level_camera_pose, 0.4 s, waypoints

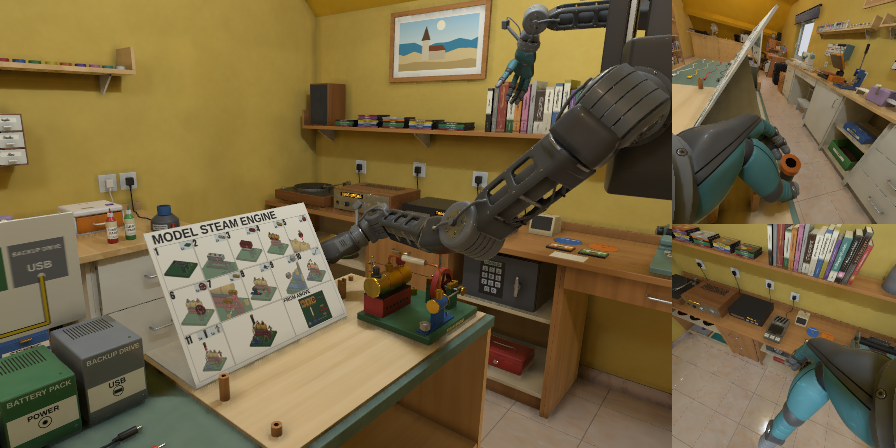R 535 -57 1549, -49 87 -2, 59 34 73, 96, tips 15 -12 123, 21 106 124, 4 106 125, -13 107 122. L -56 416 1235, -52 71 47, 67 -1 74, 42, tips 15 -19 124, 24 -75 126, 6 -75 125, -10 -40 66. Base. Camera 503, 0 24 97, 100 -1 0
R634486637451587498559534573096t500500500i500500500m500500500r500500500 L486604559448571547567499574042t500500500i500500500m500500500r500500500 B500500500

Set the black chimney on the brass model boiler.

L485606559448571548567499574042i500501500m500501500r500500499
